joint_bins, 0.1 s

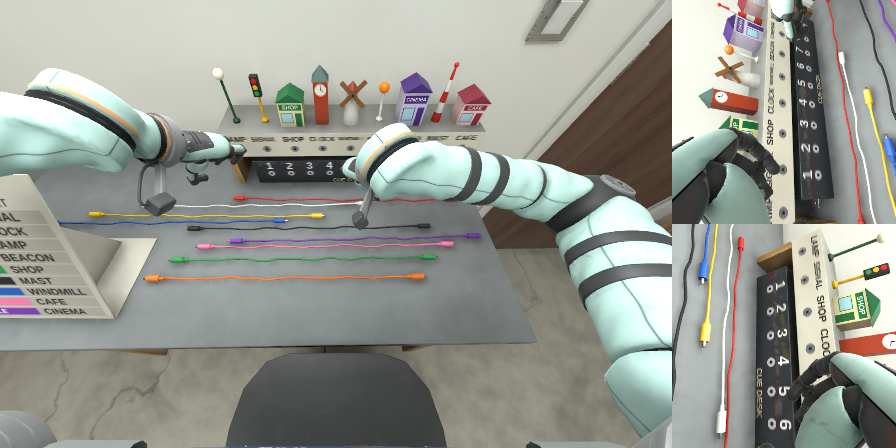R joints 77 42 -56 122 79 -116 76, 496 -57 147, 26 -33 -91, 77 63 -1, 28, tips 13 11 93, 13 66 93, 5 37 62. L joints 101 89 -80 135 83 -67 46, 478 216 209, 30 29 -91, -71 71 -1, 30, tips 13 -10 91, 13 -68 91, 5 -37 62. Torso joints 195. Base. Head 0 46. Camera 169 2 501, 55 0 -83, 0 -100 0

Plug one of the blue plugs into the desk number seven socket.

131 110 120 113 119 127 136 82 128 128 128 128 129 128 127 128 128 126 131 128 128 127 131 124 95 128 128 128 128 128 128 128 128 128 128 128 128 128 128 128
